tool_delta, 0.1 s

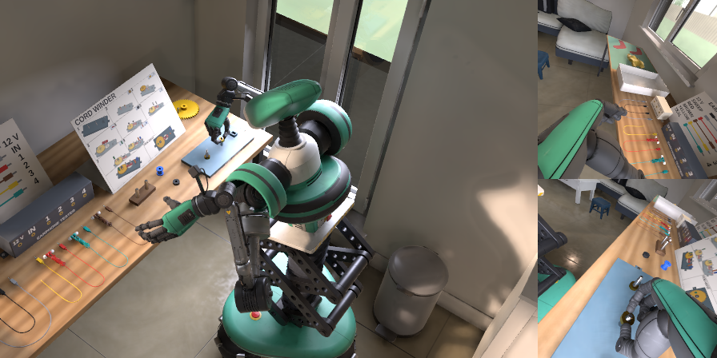R -61 1577 1712, 15 98 -12, -58 -1 -82, 8, tips 17 30 107, 18 62 109, 6 44 67, -10 42 60, -22 40 54. L -216 1264 1062, -68 53 50, 50 -15 85, 96, tips 15 12 123, 21 -106 124, 4 -106 125, -13 -107 122, -28 -104 102. Base. Camera 1613, 6 72 69, 100 -8 0

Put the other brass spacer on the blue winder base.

R498499510501500500497t500502498i500496499m500500501r500500500l500500500 B500500500
